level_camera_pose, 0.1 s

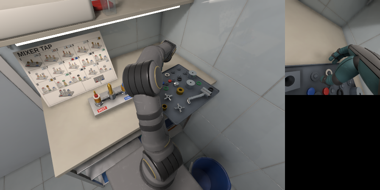R 113 493 632, -1 100 0, 15 0 99, 43, tips 13 12 105, 20 67 105, 6 67 105. Base. Head -34 50. Camera 591, 0 76 64, 100 0 0
R528623408499600500515500599043t500500500i500500500m500500500 B500500500 E500500

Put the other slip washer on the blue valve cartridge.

R539630415499600500529500596043 E499500
